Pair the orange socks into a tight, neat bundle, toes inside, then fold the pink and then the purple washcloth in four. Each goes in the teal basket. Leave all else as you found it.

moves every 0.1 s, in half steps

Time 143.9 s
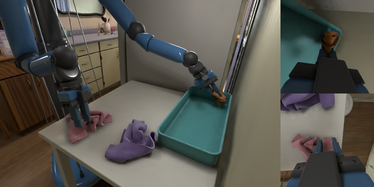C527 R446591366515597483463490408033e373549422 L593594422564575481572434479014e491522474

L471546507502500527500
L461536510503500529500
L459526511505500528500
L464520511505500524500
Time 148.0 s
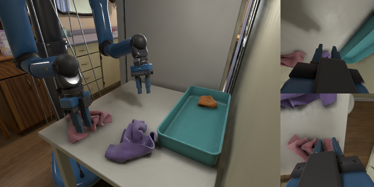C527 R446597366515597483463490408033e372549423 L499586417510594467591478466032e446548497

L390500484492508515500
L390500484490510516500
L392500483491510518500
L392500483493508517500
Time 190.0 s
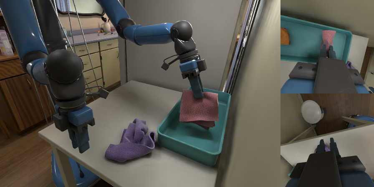C527 R455588334501600495419504559020e401544394 L552570377532590469448489415010e481518456

L533560540489500505500
L530560549493500504500
L529556552
L528550548
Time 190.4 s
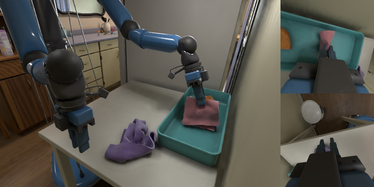C527 R455587334501600495419504559020e401544394 L559583387529589464448483416010e485520462

L527548546
L527546546
L524542545
L523538541
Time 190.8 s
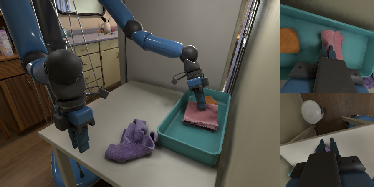C527 R455588334501600495419504559020e401544394 L565593397529589464448483416010e488520466

L523536539
L522532537
L517522528
L509514516
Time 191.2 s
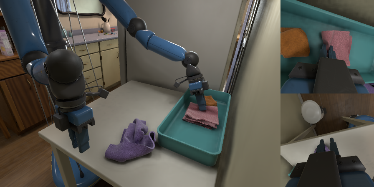C527 R455588334501600495419504559020e401544394 L570600404529589464448483416010e493517468

L502506508
hold
hold
hold
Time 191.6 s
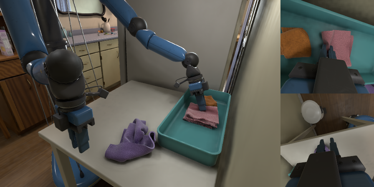C527 R455588334501600495419504559020e401544394 L570601405529589464448483416010e493517469

L500500500498500501520
hold
hold
hold
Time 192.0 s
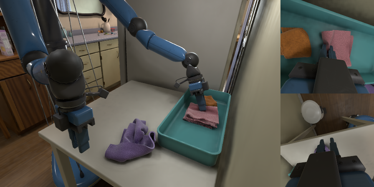C527 R455588334501600495419504559020e401544394 L570601405529588464448483416018e493517469

hold
hold
R501500504501496502500 L503498501
R507502508499488504500 L504496505
